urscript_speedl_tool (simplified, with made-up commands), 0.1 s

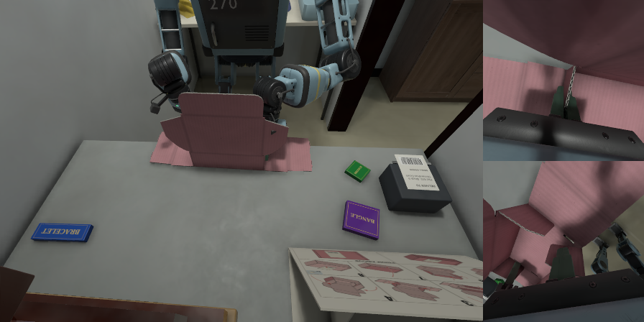R -165 552 556, 29 94 -16, -67 32 67, 0. L 49 592 462, -5 93 -35, -99 -1 11, 3. Base. Camera 1390, -3 80 60, 100 4 0

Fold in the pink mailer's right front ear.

right: speedl(in_tool([-0.104, -0.012, 0.047, -0.24, -0.07, 0.59]), a=5)
right: rq_move(254)
left: speedl(in_tool([0.000, 0.000, 0.000, 0.00, 0.00, 0.00]), a=5)
left: rq_move(255)
set_base([0.000, 0.000, 0.00])
